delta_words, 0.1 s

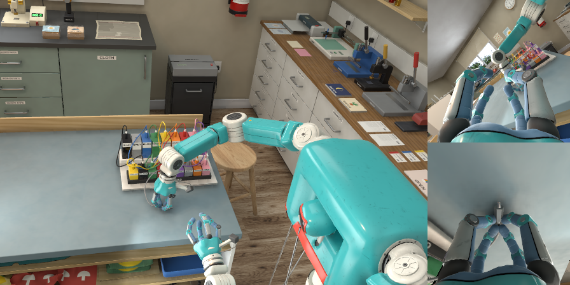R -59 1109 1176, -10 99 -3, -79 -10 -61, 9, tips 0 -14 122, 14 0 121, 0 8 118, -8 0 119. L 75 939 945, -30 -25 92, 95 0 31, 30, tips 0 22 123, 22 0 123, 0 -22 123, -22 0 123. Base. Camera 1123, 7 56 82, 99 -12 0

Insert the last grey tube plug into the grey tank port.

R right 0 close 1t500502499i496500499m500502501r498500501 L right 0 open 1t500500500i501500500m500499501r500500500 B500500500
